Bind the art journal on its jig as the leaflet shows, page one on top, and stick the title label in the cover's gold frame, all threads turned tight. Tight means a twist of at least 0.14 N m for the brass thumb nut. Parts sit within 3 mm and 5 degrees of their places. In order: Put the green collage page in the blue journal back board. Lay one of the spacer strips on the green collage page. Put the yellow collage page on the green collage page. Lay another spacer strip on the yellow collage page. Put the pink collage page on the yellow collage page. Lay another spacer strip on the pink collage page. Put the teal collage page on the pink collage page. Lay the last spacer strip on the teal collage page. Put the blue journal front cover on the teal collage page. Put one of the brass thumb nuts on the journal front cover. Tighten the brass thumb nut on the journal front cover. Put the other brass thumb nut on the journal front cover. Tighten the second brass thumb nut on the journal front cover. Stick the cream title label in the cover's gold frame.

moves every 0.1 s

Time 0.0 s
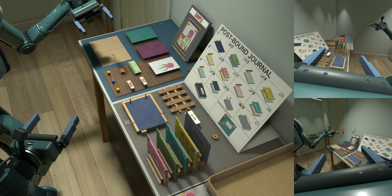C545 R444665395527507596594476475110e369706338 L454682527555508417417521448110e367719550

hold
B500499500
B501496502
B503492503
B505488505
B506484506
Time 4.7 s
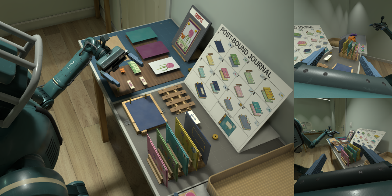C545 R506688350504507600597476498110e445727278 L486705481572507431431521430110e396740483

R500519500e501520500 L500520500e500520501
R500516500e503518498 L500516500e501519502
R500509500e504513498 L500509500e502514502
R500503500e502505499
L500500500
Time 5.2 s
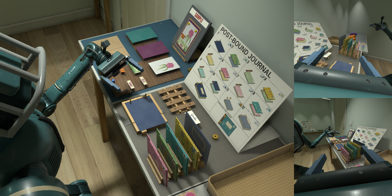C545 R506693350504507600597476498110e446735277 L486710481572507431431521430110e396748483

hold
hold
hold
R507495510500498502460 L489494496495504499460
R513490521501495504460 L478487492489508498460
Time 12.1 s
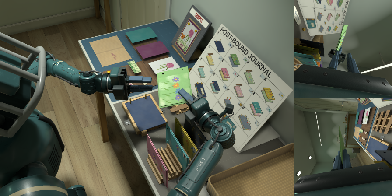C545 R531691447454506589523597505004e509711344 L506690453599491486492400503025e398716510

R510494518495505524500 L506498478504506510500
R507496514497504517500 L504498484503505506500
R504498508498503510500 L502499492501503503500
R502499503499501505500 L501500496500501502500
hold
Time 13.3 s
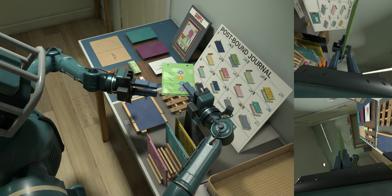C545 R534689453458500591500600500004e509710349 L511689446598501481501400500025e410710510

L520499495
L515500497
L510500498
hold
L501500499
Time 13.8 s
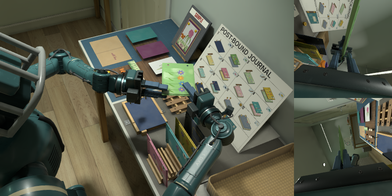C545 R534689453458500591500600500004e509710349 L518689444598501481501400499025e416711508

hold
hold
L500500500500500500475
hold
hold
hold
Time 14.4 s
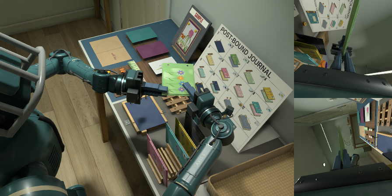C545 R534689453458500591500600500004e509710349 L518689444598501481501400499005e416711508

hold
hold
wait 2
R500500500500500500514
hold
hold
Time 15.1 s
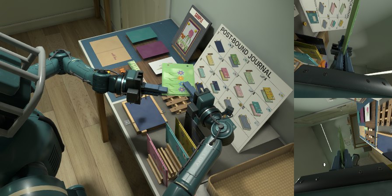C545 R534689453458500591500600500014e509710349 L518689444598501481501400499003e416711508

hold
hold
hold
R505500488 L497500504
R512500475500500499500 L494500508
R518501460501500497500 L490502511500499500500
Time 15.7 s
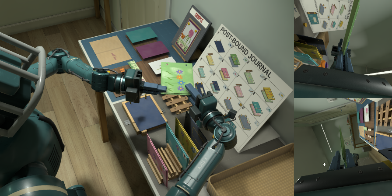C545 R537689447458500591500600500018e509710346 L516689446598501481501400499003e414711509

R519502453502499493500 L488506512499497500500
R514505456504498484500 L488512511499495500500
R507507466507497477500 L488518508499493499500
R504508472508496473500 L488524507498491499500
R504508475507496473500 L489527505497490499500
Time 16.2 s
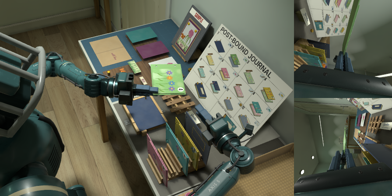C545 R543692428456505590526596508018e510710334 L511695451599501490501400501003e406717508

R504508475508496473500 L488528504497490499500
R503509474508496473500 L488528503498490499500
R503509474507496472500 L488528504498490499500
R503508475507496473500 L489528504498490499500e490520488
R504508476508496473500 L488528504498490500500e490519488
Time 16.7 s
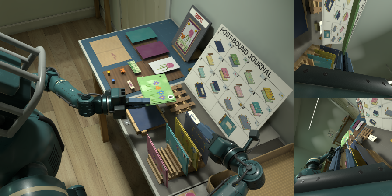C545 R545696414454517587568569523018e509710327 L504710453600499508498400506003e400730501

R504508475508496473500 L488528503498490500500
R504508475507496473500 L490525503498492499500
R504508475507496474500 L491523503498493499500
R504511476508496473500 L493521502499494500500
R503515480508497474500 L496519501499496500500
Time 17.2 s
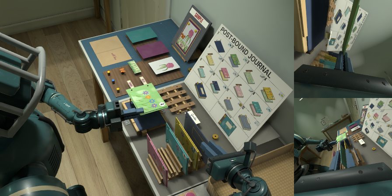C545 R547701399459527587591519537018e507712318 L498725455597499525496400509003e394739495

R499523491506497480500 L498515500
R496530501504498486500 L499512500500499500500
R496526506 L500509500
R497517506500500498500 L500506500
R498508504
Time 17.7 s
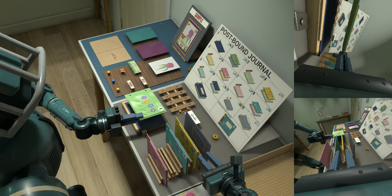C545 R546713399463531588592496540018e504718315 L498731455596499527496401510003e392741493

R499503502500500500500
hold
hold
L500504501
L500508501500500499500
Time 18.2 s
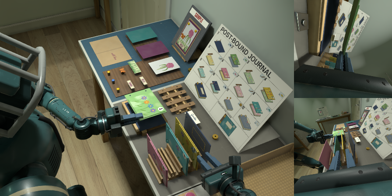C545 R546714399463531588592496540018e503718315 L498732455596499527496401510003e392741493

L500510500
L500508500
L500507500
L500506500
L500504500
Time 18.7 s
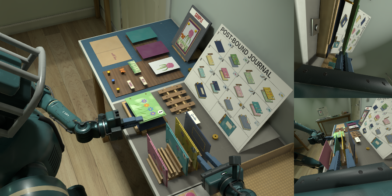C545 R546714399463531588592496540018e504718315 L498736455596498527495401510003e390742492

hold
hold
hold
L500501500500500499500
L500503500
L500506499
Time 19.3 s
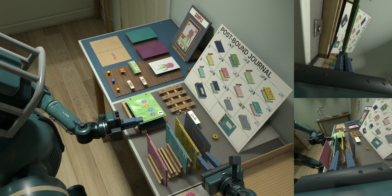C545 R546714399463531588592496540018e504718315 L498737456596497527495401510003e390742491

L500509499e500500500
L500510500
L500510501
L500506500
hold
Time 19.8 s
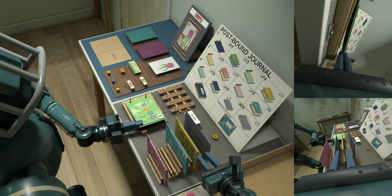C545 R546714399463531588592496540018e504718315 L498741455596497527494401510003e390743491

hold
hold
L500500500500500500510
hold
hold
hold
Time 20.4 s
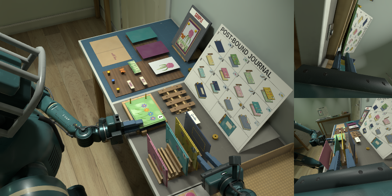C545 R546714399463531588592496540018e504718315 L498741455596497527494401510013e390743491

hold
hold
L502500491
L504499482
L504494478
L503486481501501500500
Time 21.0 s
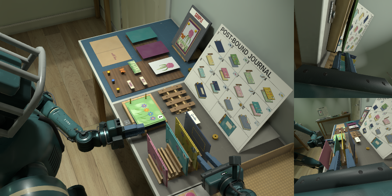C545 R546714399463531588592496540018e504718315 L499740448596497527495401510013e393746487

L503474489503504502500
L504467497506508506500
L507473504510513510500e511468535
L510484509514518513500
L512489511515520515500
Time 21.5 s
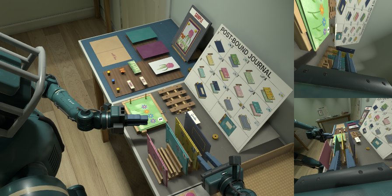C545 R546714399463531588592496540018e503718315 L503727449599510506511401491013e398735498

R500500500 L511490511515520515500
L511491511515520516500
L512493513515518516500
L515495516516516517500
L519498520517515518500
